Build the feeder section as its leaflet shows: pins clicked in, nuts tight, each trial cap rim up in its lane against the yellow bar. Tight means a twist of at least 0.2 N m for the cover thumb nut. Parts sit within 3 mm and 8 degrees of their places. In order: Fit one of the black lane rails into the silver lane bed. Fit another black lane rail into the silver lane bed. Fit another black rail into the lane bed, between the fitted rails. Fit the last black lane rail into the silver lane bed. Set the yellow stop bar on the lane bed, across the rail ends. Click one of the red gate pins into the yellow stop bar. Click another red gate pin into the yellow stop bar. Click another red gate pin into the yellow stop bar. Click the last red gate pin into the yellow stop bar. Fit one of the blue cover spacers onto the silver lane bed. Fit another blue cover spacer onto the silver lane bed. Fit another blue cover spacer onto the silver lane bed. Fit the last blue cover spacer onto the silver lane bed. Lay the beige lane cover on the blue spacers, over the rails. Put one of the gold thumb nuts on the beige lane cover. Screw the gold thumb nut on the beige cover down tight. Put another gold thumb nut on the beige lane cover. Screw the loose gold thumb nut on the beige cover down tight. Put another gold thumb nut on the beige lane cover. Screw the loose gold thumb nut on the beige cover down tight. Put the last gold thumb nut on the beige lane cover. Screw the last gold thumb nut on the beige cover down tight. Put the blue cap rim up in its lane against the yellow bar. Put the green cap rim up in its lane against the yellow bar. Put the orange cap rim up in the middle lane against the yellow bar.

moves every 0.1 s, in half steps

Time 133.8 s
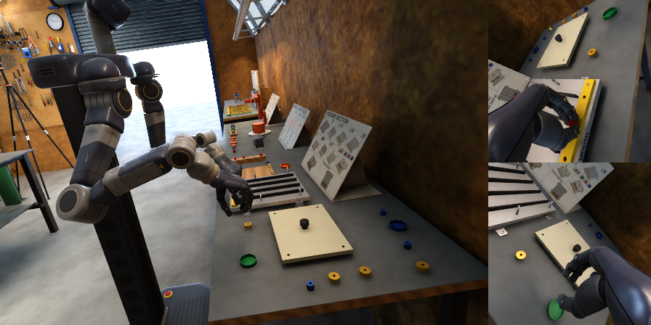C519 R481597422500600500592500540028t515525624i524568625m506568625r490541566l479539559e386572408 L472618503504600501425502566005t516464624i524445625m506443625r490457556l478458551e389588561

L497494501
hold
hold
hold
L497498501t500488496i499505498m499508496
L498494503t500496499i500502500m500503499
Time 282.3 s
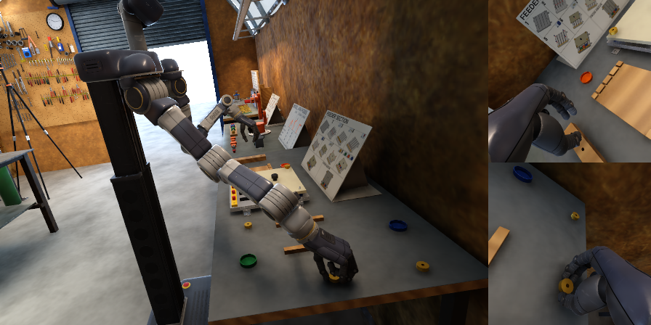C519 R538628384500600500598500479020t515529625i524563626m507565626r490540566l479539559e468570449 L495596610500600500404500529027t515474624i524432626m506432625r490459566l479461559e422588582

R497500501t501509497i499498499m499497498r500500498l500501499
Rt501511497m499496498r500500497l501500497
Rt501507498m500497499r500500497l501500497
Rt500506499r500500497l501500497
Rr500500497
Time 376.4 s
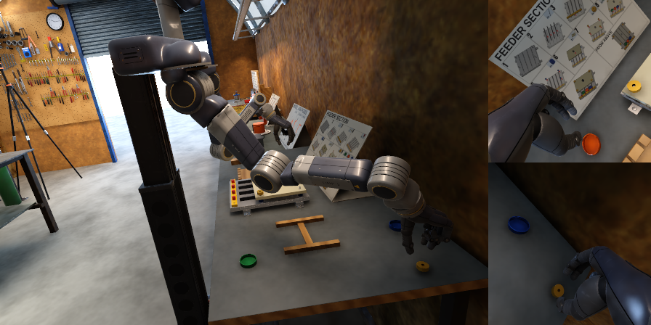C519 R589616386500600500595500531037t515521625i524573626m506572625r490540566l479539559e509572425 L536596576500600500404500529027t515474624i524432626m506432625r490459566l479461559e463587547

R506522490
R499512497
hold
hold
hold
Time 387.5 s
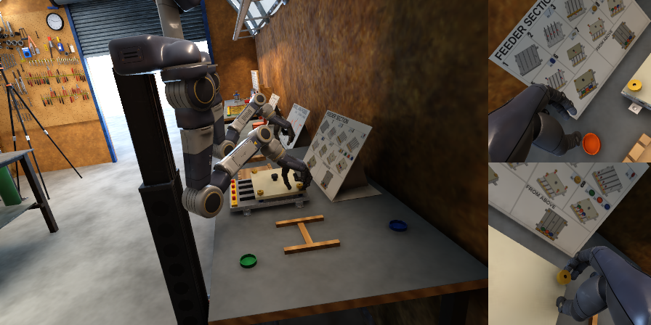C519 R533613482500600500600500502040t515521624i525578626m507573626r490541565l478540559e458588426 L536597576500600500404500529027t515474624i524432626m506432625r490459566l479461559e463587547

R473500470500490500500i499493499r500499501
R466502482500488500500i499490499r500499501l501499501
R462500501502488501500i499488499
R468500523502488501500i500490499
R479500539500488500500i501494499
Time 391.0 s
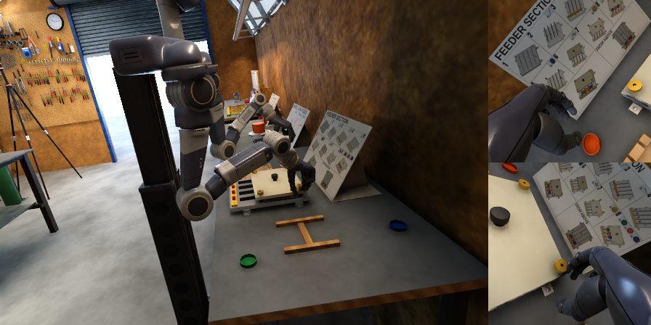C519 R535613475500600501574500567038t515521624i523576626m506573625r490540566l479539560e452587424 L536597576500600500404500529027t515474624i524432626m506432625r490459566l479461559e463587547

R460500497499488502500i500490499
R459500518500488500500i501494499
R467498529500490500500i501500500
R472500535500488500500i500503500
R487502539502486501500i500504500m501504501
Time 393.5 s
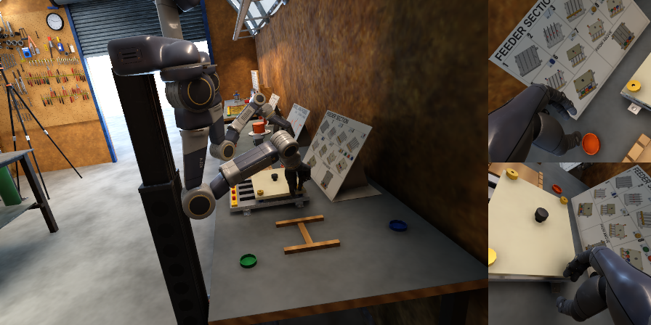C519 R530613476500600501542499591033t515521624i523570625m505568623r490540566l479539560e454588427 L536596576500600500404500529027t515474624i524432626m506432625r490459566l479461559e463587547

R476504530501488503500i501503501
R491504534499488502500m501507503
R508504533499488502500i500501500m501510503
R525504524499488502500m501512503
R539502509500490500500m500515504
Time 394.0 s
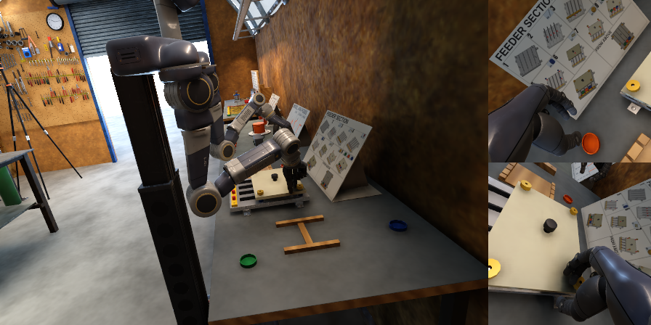C519 R530613483498600501531500595031t515521624i524572625m507561622r490540566l479539560e459588430 L535596576500600500404500529027t515474624i524432626m506432625r490459566l479461559e463587547

R547502502501492498500m500518505
R548504510499496497500m499522506
R548504521t500504501i500496500m498508506
R548504521t500505500i500495500m498503504
R546504513500508496500t500505500i500495500m499503505
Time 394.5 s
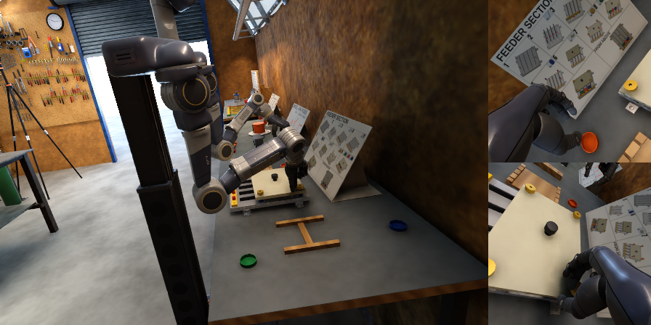C519 R531613486497600500525500597020t516525624i524568625m507550620r490540566l479539560e464588435 L534596575500600500404500529027t515474624i524432626m506432625r490459566l479461559e463587547

Rt500506500i500495500m499504505
R545504499i500495500m500504505
Rt499505500i500495500m500504505
Rt499505500i500495500m500505505
Rt500506500i500495500
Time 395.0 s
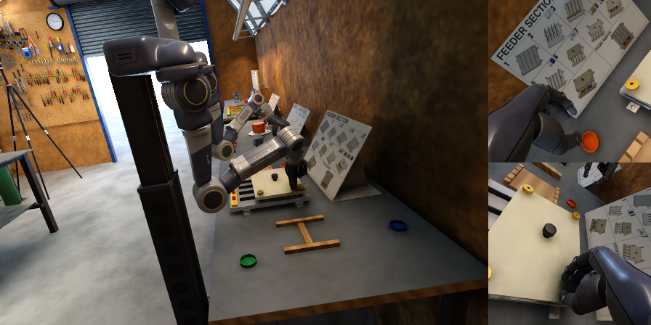C519 R531613487497600500526500597005t515532624i524560625m506544621r490540566l479539560e464588435 L535596576500600500404500529027t515474624i524432626m506432625r490459566l479461559e463587547

Rt500506500i500495500
Rt500506500i500495500
Rt500506500i500494500
Rt500507500i500494500
Rt500505499i500498500m500505504
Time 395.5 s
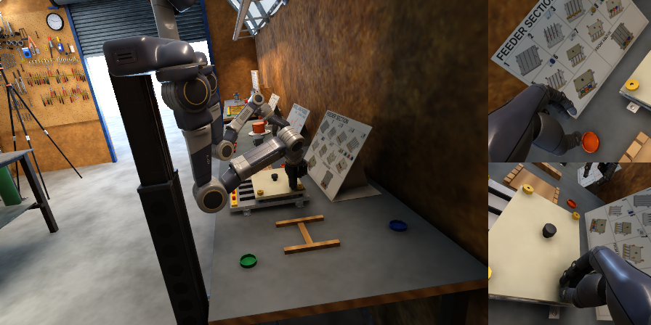C519 R531613487497600500526500597000t515537626i524552626m506544621r490540566l479539560e464588435 L535596576500600500404500529027t515474624i524432626m506432625r490459566l479461559e463587547

Rt500509497i499497499m500504503r500500498l500500498
R546506490500508496500r500500497
R546506490500518496500r500500497l500500497
R546506490500528496500r500500497l500501498
R546506490500532496500r500501498
R545506487499534495500l500501499
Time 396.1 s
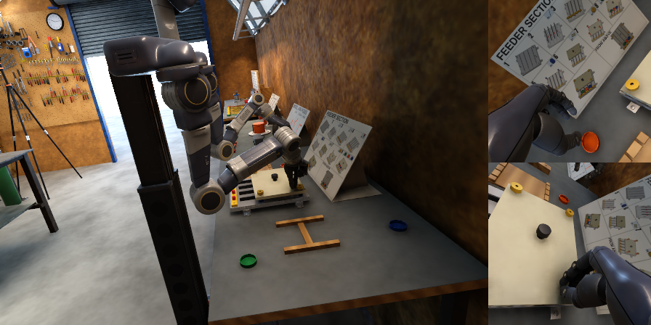C519 R531613488497600501538500593000t516539625i523551625m506544622r490541562l478540556e462588433 L535596576500600500404500529027t515474624i524432626m506432625r490459566l479461559e463587547

R544506484499536495500r500501499
R544506484500536496500
R542506483499538497500l501500499
R542506480498540496500
R540506479498540496500m500506504
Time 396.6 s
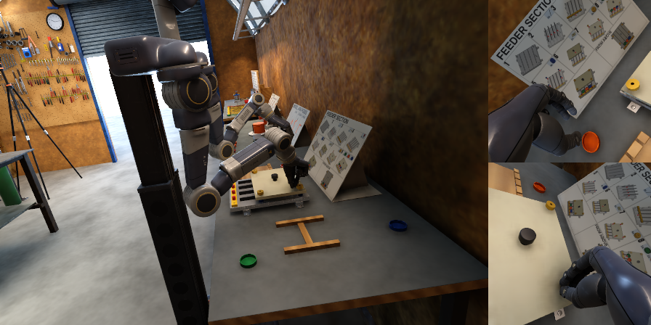C519 R532613489497600501563501578000t516539625i523551625m506543621r490541561l479540555e458588429 L535596576500600500404500529027t515474624i524432626m506432625r490459566l479461559e463587547

R539506477498540496500
R538506476498540496500
R536506475498540496500m500507504
R534506474498540496500t500506498
R533506471498540496500
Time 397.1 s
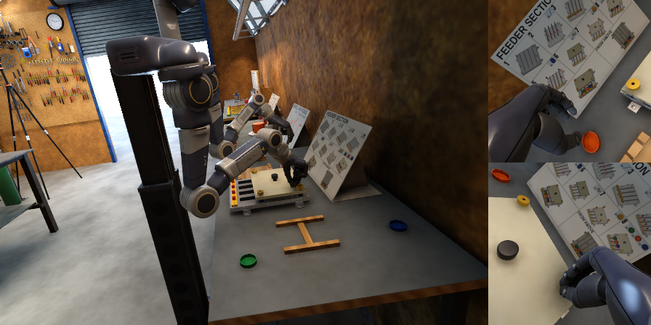C519 R533613490498600502584501554000t517539625i523551625m505541620r490541561l479540555e457588426 L535596576500600500404500529027t515474624i524432626m506432625r490459566l479461559e463587547

R532506470497540498500
R529506471495538497500
R529506471495538497500
R525506469497536498500
R523506469497534498500
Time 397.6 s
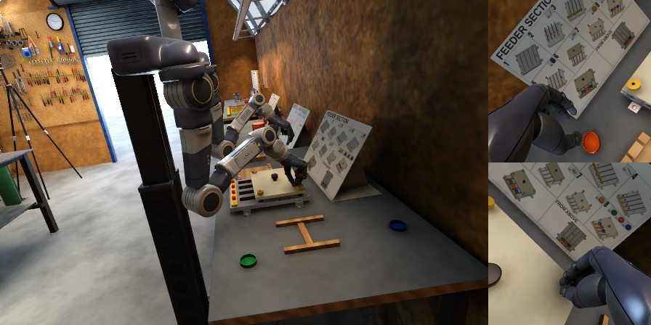C519 R534613489499600501597501524000t517541624i523551625m505537617r490541561l479540555e458588427 L535596576500600500404500529027t515474624i524432626m506432625r490459566l479461559e463587547

R519504476498532499500
R515506486497530501500t499515494i498494497m500506505
R513506487497528501500t500527488i497488495m500501503r500500499
R511506486498520499500t501532484i496486493m500499501r500501497l500501498
hold
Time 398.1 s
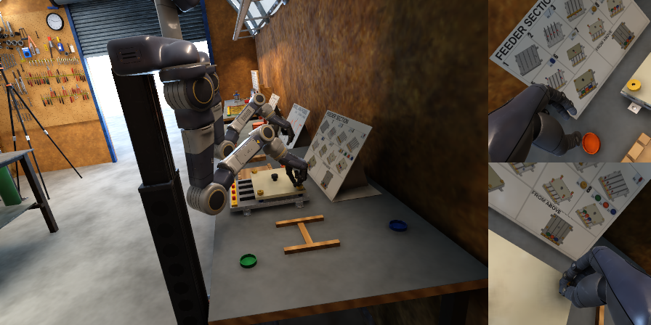C519 R535613488499600501600501501000t518541624i523550625m505535617r490542560l479541554e461588430 L536596576500600500404500529027t515474624i524432626m506432625r490459566l479461559e463587547

R512504484r500501497l500501498
Rt501528486l500501498
hold
R510494478r499501499
R510486478t501527486
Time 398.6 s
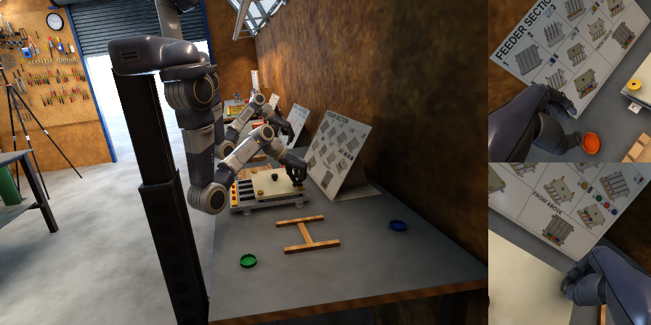C519 R535613489498600501600502501000t518545623i519552625m505535617r490543556l478542551e461588430 L536597576500600500404500529027t515474624i524432626m506432625r490459566l479461559e463587547

R513478478t500516492i501491496m501508504r500499502l501499501
R513474478t498504498i503497499m501513506r500498504l501499503
Rt496485501i502510500m501523506r500499506l501498507
R505492484t496475502i502517500m501528505r500499504
Rt497476502i501518500m501521503
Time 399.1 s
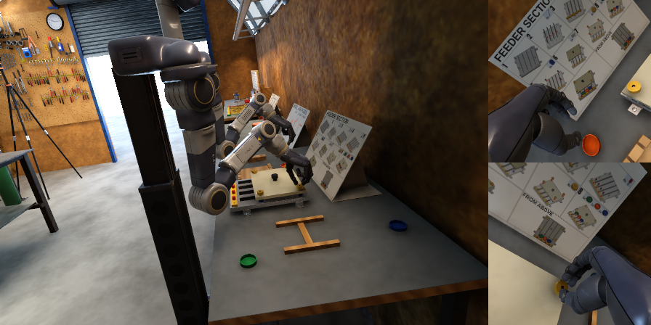C519 R537610485499600501600501499021t515529624i523565625m506564625r490541562l479540558e462588431 L536596575500600500404499529027t515474624i524432626m506432625r490459566l479461559e463587547

R498498503m500514501r500500502l500500502
Rm500507500r500500502
Rr500500502l500499501
Rr500500502
hold
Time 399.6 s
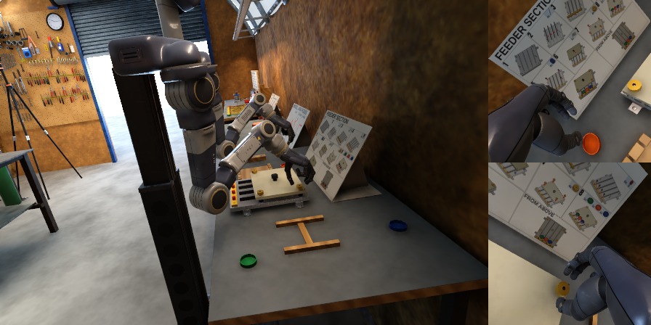C519 R537610486499600500600501499038t515520625i523573625m506573625r490541565l479539560e462588431 L536596576500600500404500529027t515474624i524432626m506432625r490459566l479461559e463587547

Rr500499501
hold
hold
R498498499500484500500
R499498497500470500500
R499500495501466498500
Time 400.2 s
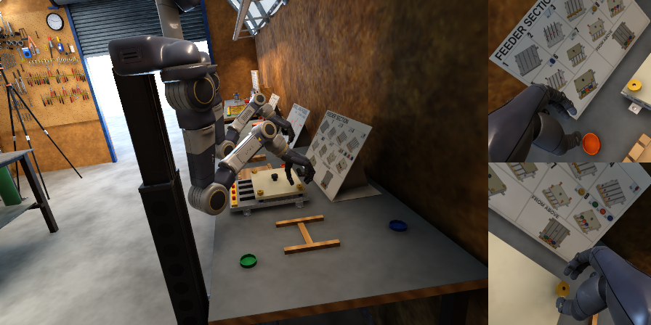C519 R537610486499600500599501511038t515520625i523573625m506573625r490540566l479539559e461588430 L536596576500600500404500529027t515474624i524432626m506432625r490459566l479461559e463587547

R498500496501464498500
R498498499500464500500
R499498497500464500500
R499500497501464498500
R497500498501464498500
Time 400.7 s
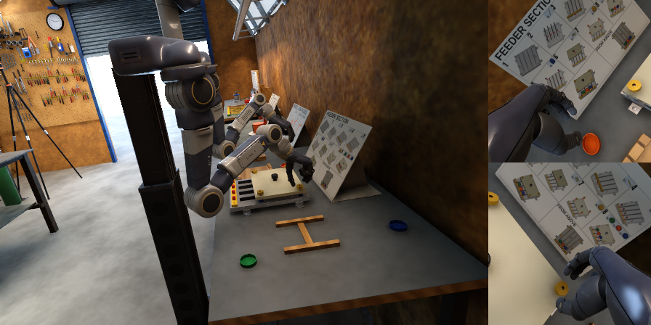C519 R537610486500600500590500544038t515520625i523573625m506573625r490540566l479539559e458588428 L536596576500600500404500529027t515474624i524432626m506432625r490459566l479461559e463587547

R498498496500466500500
R499500497500466500500t500502500i500499500m500499500
R498506499502464501500t500501500
R498510499500462500500
R499512497500462500500
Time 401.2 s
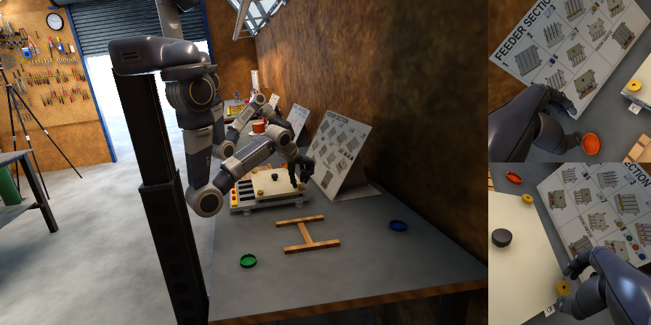C519 R537611486499600500570500571036t515521625i523572625m506573625r490540566l479539559e459588429 L536596576500600500404500529027t515474624i524432626m506432625r490459566l479461559e463587547

R497512498500462500500
R498512499500462500500
R498512499500464500500
R499506497500478500500
hold
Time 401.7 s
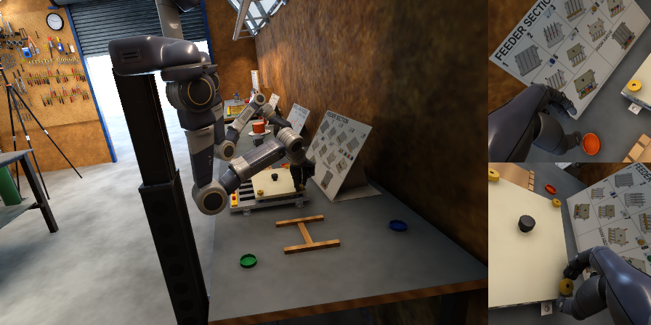C519 R537614486499600500545500590036t515521625i523572625m506573625r490540566l479539559e462588433 L536596576500600500404500529027t515474624i524432626m506432625r490459566l479461559e463587547

R497500498
Rt500505500i500496500m500496500
Rt500506500i500495500m500495500
Ri500495500m500495500
Rt500505500i500495500m500495500
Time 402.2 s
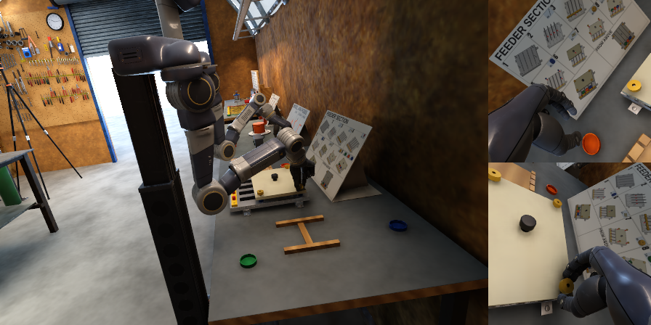C519 R537614486499600500544500590026t515526625i523567625m506568625r490540566l479539559e462588433 L536596576500600500404500529027t515474624i524432626m506432625r490459566l479461559e463587547

Rt500505500i500495500m500495500
Rt500505500i500495500m500495500
Rt500500499m500495500
Rt500508498i500496499m500497499
Rt502520494i499491497m499492496r500501498l500501498
Rt503531489i498486495m499488494r500500497l501500497
Rt504532486i497485494m499487493r500500497l501500497
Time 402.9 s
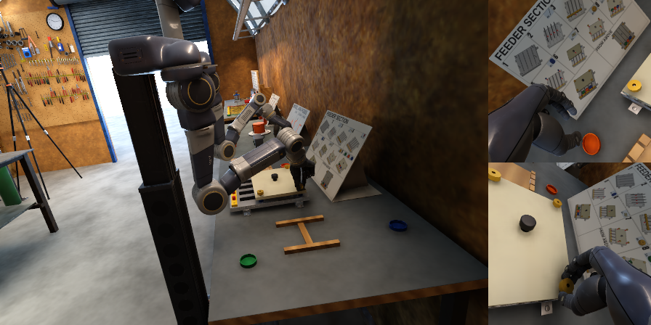C519 R537614485499600500545500590017t515530625i524562626m506562625r490540564l479539558e462588433 L536596576500600500404500529027t515474624i524432626m506432625r490459566l479461559e463587547

Rt503532486i497484494m500486493r500500497l501501497
Rt503531487m500485493r500500497l501500498
R500498500501510498500r500500497l500500498
R498498499500522500500r500500497l500500498
R498498499500528500500
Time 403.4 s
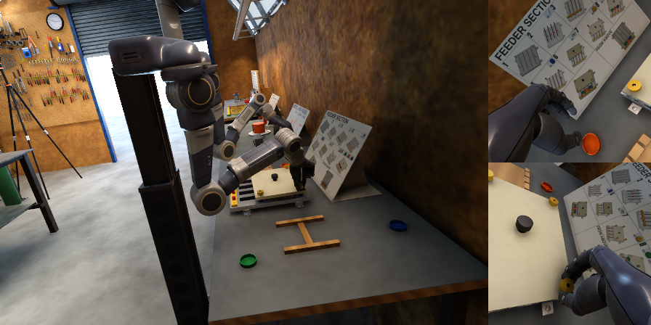C519 R537614486499600500551500586017t515531624i524562625m507563625r490540560l479540554e460588431 L536596576500600500404500529027t515474624i524432626m506432625r490459566l479461559e463587547

R498498499500528500500t503528489i498486495m499486494r500501497l500501498
R498498499501528498500t503523492i498490496m499489495
R501498498501528498500t505523492i498490497
R501498498500530500500t506526490i498489496m498486494r500501499l500501499
R501498498500534500500t508529489i498488496m498484493
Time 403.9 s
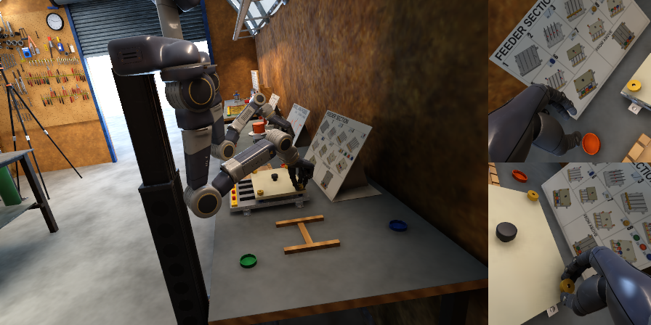C519 R537614486499600501572500569016t512531624i524560625m507564625r490541557l479541552e457588428 L536596576500600500404500529027t515474624i524432626m506432625r490459566l479461559e463587547

R501498498500536500500t509531487i497487495m498483492r499501499l500501499
R501498498500534500500t510531487r499501499
R501498498500532500500t511531487r500502499
R501498498500530500500i497487495
R501498498498530499500
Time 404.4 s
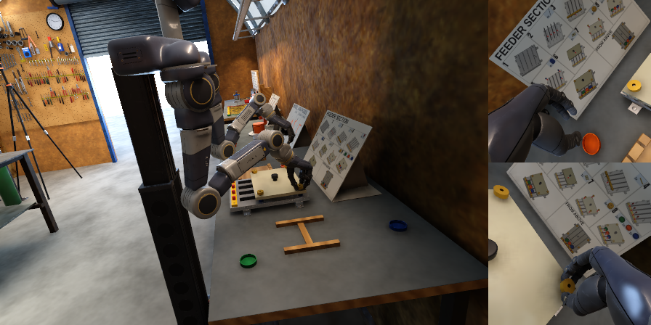C519 R537614486499600501590501544015t510532624i525560625m505563625r490543556l478542551e457588427 L536596576500600500404500529027t515474624i524432626m506432625r490459566l479461559e463587547

R501498498498530499500
R502496497500530500500t513531487
R502496497500530500500
R502498497500520500500
hold
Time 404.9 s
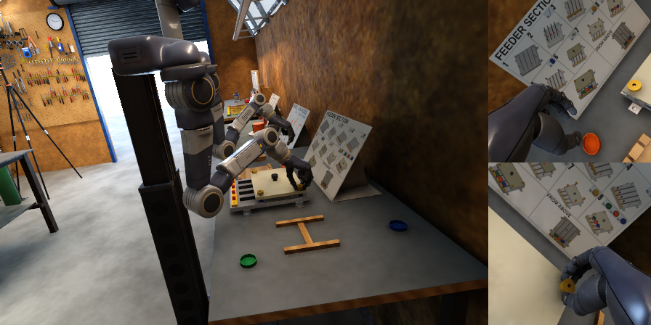C519 R537614486499600501598501522014t510532624i525559625m505563625r490543556l478542551e458588427 L536596576500600500404500529027t515474624i524432626m506432625r490459566l479461559e463587547

Rt515531487i496487495
hold
R499500497500500500500
hold
hold
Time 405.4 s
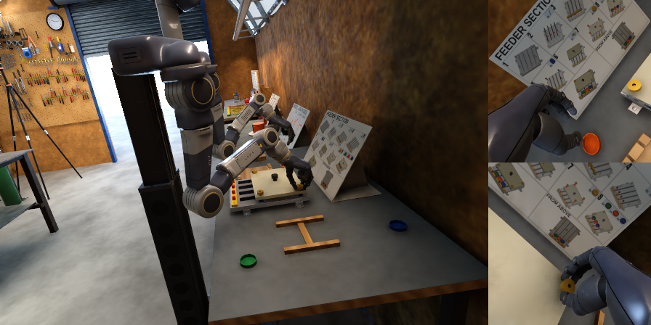C519 R537614486499600501598501522015t513531624i524559625m505563625r490543556l478542551e458588427 L536596576500600500404500529027t515474624i524432626m506432625r490459566l479461559e463587547

hold
R498500499500500500500
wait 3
Rt513530487
Rt507515495i498493497m501492497
Rt499500500i500501500m500500501
Rt500498500i500502500m500501500
Rt500498500i500503500m499503500
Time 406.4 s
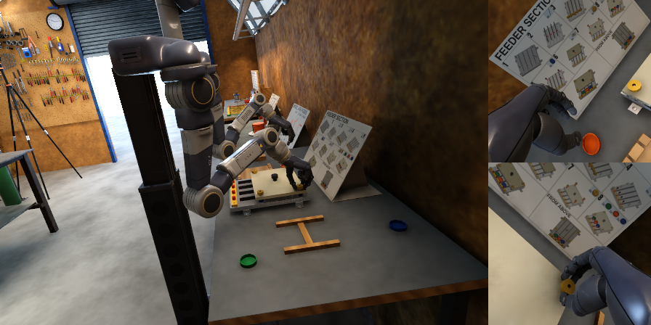C519 R537614486499600501597501522019t512529624i525561625m505564626r490543556l478542551e458588427 L536596576500600500404500529027t515474624i524432626m506432625r490459566l479461559e463587547

Rt501497500i500503500m500504500
Rt502492500i500509500m500509500r500498502l500499502
Rt503489500i499512500m501512500r500499504l500499503
Rt503490500i499508500m502512500r500498507l501498506
Rt502493500m502502500l500499504
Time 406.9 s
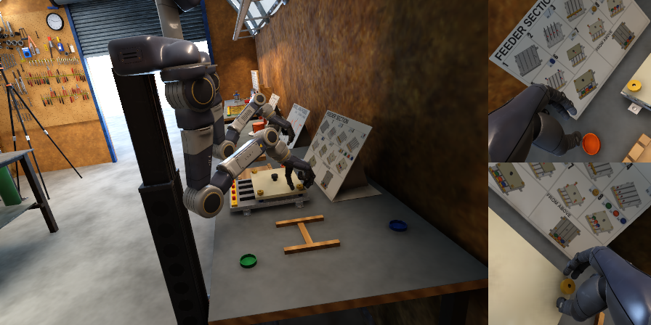C519 R537614486499600501598501522041t515519624i524573625m505577625r490542560l478540554e458588427 L536596576500600500404500529027t515474624i524432626m506432625r490459566l479461559e463587547

Rm501497500r499500504l500500502
Rt500499500m500495500r500500502l500500502
Rr500500502
Rt500501500
Rt500502500r500500502l501500501
Rt499500500m500499500r500499501l501499502
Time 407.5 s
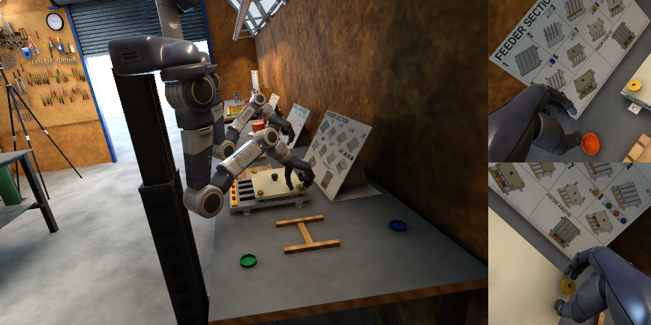C519 R537614486499600501598501522042t516517624i524574625m506573625r490541565l478540558e458588427 L536596576500600500404500529027t515474624i524432626m506432625r490459566l479461559e463587547

R499498497500494500500t499502500
R500496496498482499500t500510499i500496500m500495499r500500499l500500499
R500496496499470497500t501521496i499490498m500491497r500500497l500500498
R499498497501466498500t502530491i498485496m499486495l501500497
R499500497500466500500t499494501i500503500m500505501r500500502l500500501
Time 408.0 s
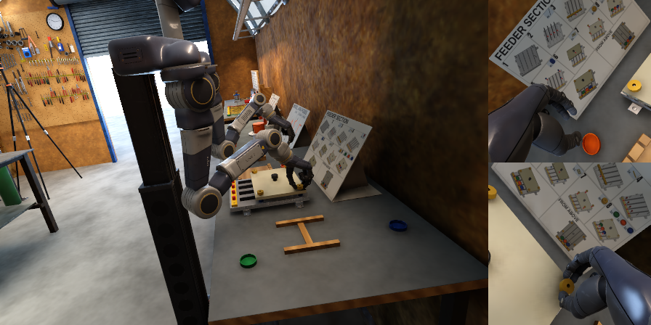C519 R537614486499600500591501541019t516531622i523564623m506565623r490540563l479539557e457588427 L536596576500600500404500529027t515474624i524432626m506432625r490459566l479461559e463587547

R501498498501466498500t499488502i501508502r500500502
R501498498503466499500t498487503i501509503m501509503r500500502
R498500499502466501500t499495501i501503501m500503501l500500501
R498498499500466500500t500501500
R498498499500466500500m500499500
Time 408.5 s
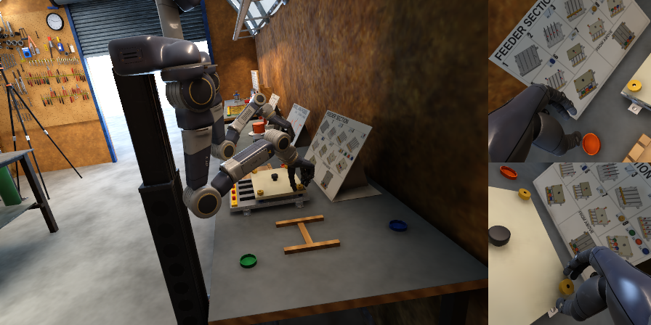C519 R537614486499600501574500568038t515520625i524573626m506573626r490540566l478539559e457588428 L536596576500600500404500529027t515474624i524432626m506432625r490459566l479461559e463587547

R499500497500468500500
R498500499500466500500
R498500499500466500500
R498500499500466500500
R498498496500476500500
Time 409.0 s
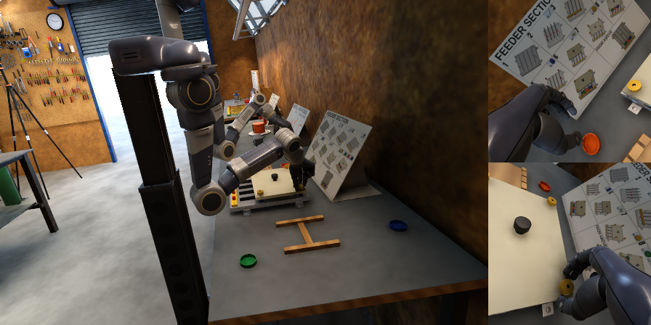C519 R537614486499600500548500588036t515521624i524573626m506573626r490540566l478539560e461588432 L536596576500600500404500529027t515474624i524432626m506432625r490459566l479461559e463587547

R498498496500490500500
hold
Ri500498500m500498500
Rt500504500i500494500m500494500
hold
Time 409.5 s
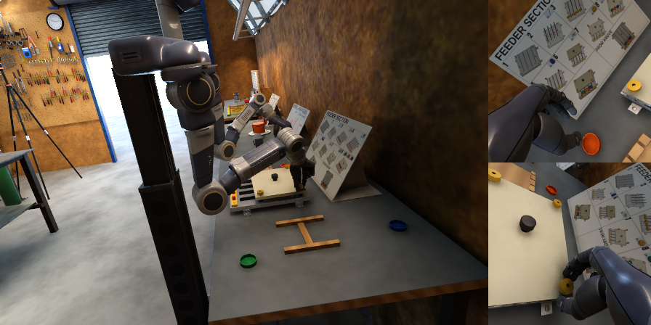C519 R537614486499600500544500590031t515523624i524569626m506569626r490540566l478539560e462588433 L536596576500600500404500529027t515474624i524432626m506432625r490459566l479461559e463587547

Rt500504500i500494500m500494500
Rt500504500i500494500m500494500
Rt500504500i500494500m500494500
Rt500504500m500494500
Rt500505500i499500499m500500499
Rt500507498i499495498m500495497
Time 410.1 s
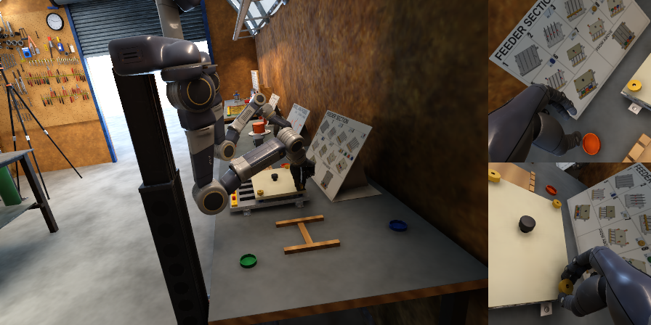C519 R537614486499600500544500590020t515529625i524564626m506563626r490540566l478539560e462588433 L536597576500600500404500529027t515474624i524432626m506432625r490459566l479461559e463587547

Rt502518494i498489496m499490495r500500497l501501498
Rt503528489i497483494m499484493
Rt503529488i497483494m499484493r500500497l501500497
Ri497483494r500500497l500500498
R498498499501506498500r500500497l500500498
R498498499500518500500r500500497l500500498
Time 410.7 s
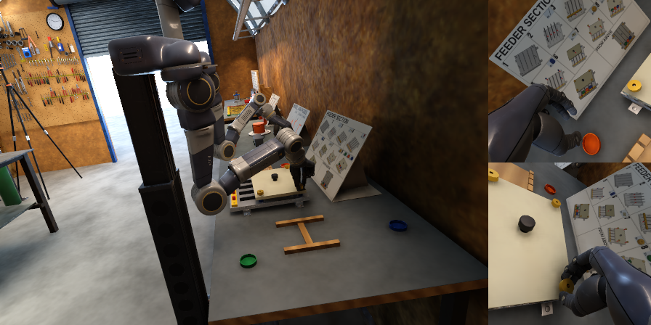C519 R537614486499600501548500588016t514531624i524561625m505561625r490540561l479540555e461588432 L536596576500600500404500529027t515474624i524432626m506432625r490459566l479461559e463587547

R498498499500526500500r500500497l500501498
R498498499500528500500
R499498497500528500500t506528489m500484493r500501498l500501498
R501498498500528500500
R499498497500530500500t509529488r499501498l500501498
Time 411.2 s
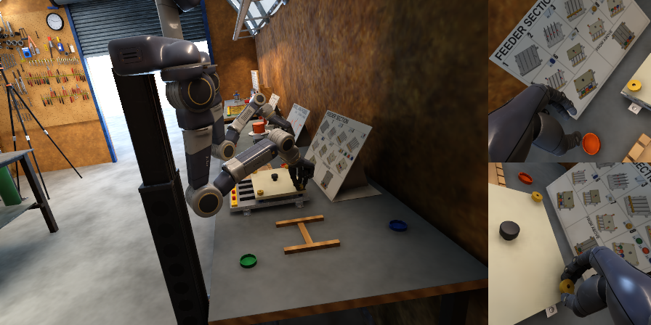C519 R537614486499600500569500573016t510530624i525560625m507562626r491541558l478541553e458588429 L536596576500600500404500529027t515474624i524432626m506432625r490459566l479461559e463587547

R499498497501534498500
R499498497500534500500
R498498499500534500500t512529488r500502499l500500499
R499498497498534499500
R499498497500532500500t515529488i497486495m498483492
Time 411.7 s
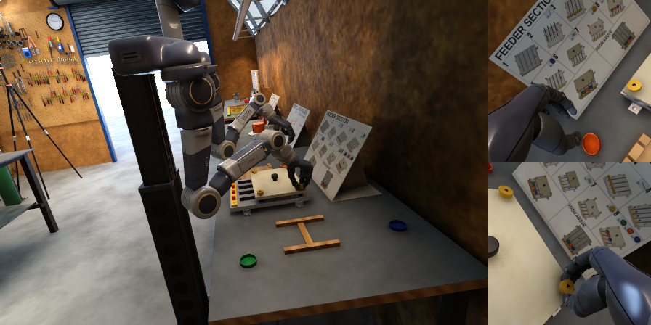C519 R537614486500600501588500548015t507531623i525559625m507562626r490543556l478542551e456588427 L536596576500600500404500529027t515474624i524432626m506432625r490459566l479461559e463587547

R498498499500530500500
R497498498500528500500t518529488
R497498501500528500500i495485494m500487494
R496498502499532502500t518528488i495484493m501488494
R496498502499526502500
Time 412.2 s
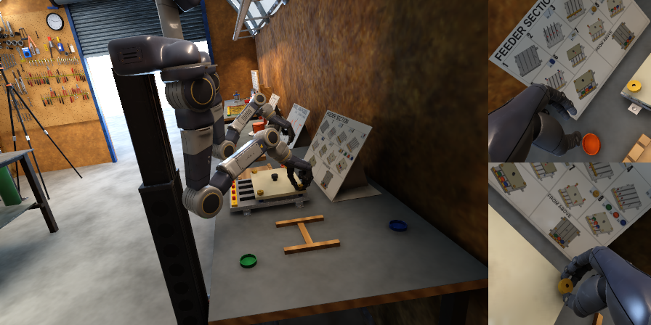C519 R537614485499600500597500523013t508532623i525561626m505558625r490543556l478542551e458588427 L536596576500600500404500529027t515474624i524432626m506432625r490459566l479461559e463587547

Rt519529488i496482493
hold
Rt520529487i495482493
R498498499500500500500
Rt521529487i495481492
hold
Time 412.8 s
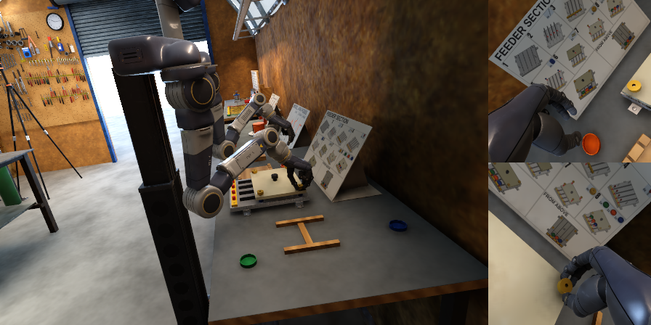C519 R537614485500600500598500521013t509532623i526561626m506558625r490543556l478542551e458588427 L536596576500600500404500529027t515474624i524432626m506432625r490459566l479461559e463587547

hold
hold
Rt512517495i495489496m499494497
Rt501502500i499499500m500499500
Rt500499500i500501500m500502500
R497500501t501498500i501503500m501503500
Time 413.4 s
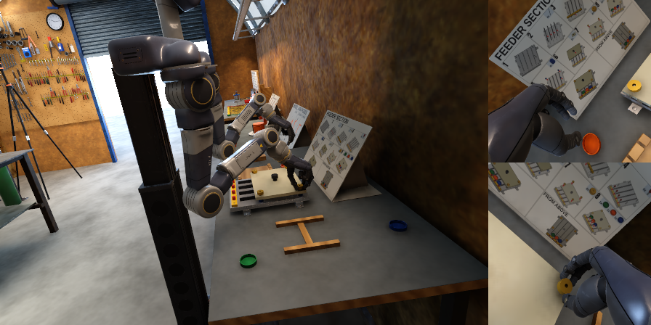C519 R537614485500600500598500521016t508530623i527562626m506560625r490543556l478542551e458588427 L536596576500600500404500529027t515474624i524432626m506432625r490459566l479461559e463587547

Rt502497500i500504500m500504500
Rt503494500i500507499m500508500r500499502l500499501
Rt505489500i498511499m500514500r500498504l500499504
Rt505492501i498508500m500510501r500499503l500499503
Rt503497501r500499506l501499505
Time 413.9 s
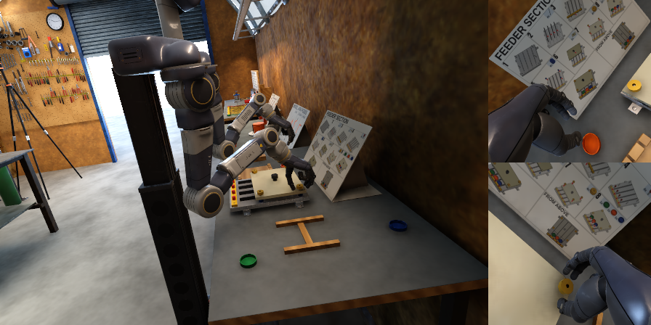C519 R537614485499600500598501521040t514519624i525574625m506574625r490541559l478540554e458588427 L536596576500600500404500529027t515474624i524432626m506432625r490459566l479461559e463587547

Ri499500500l501500503
Rt501501500i499499500m500499500r500500504l500501503
Rr500500502l500500502
Rr500500502
hold
Rl501499501
R498498499500494500500t500501500i500499500
